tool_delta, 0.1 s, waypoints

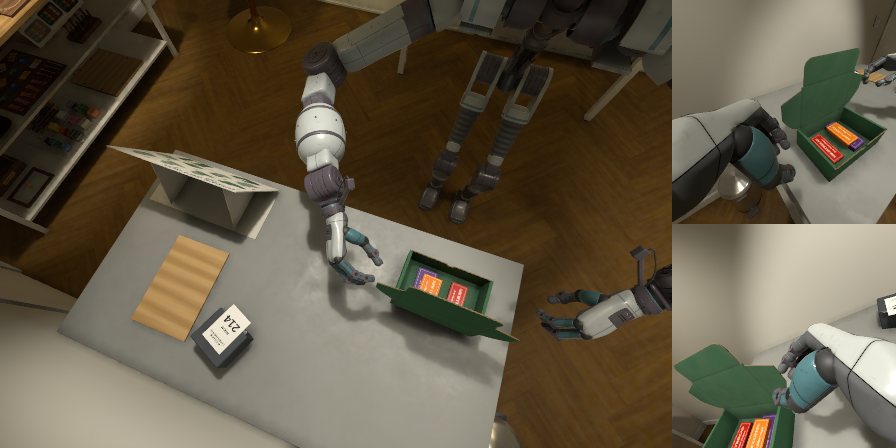R 52 861 224, 76 45 -47, -51 -3 -86, 28, tips 22 34 153, 30 82 155, 6 82 155. L 485 870 122, -38 88 28, 63 2 78, 28, tips 22 -34 153, 30 -82 155, 6 -82 155. Base. Camera 1893, -4 93 38, 100 5 0

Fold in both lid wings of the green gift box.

R504511505496509503501t500500500m500500500 L502471499511523490501t500499499i500500500m500500500 B500500500
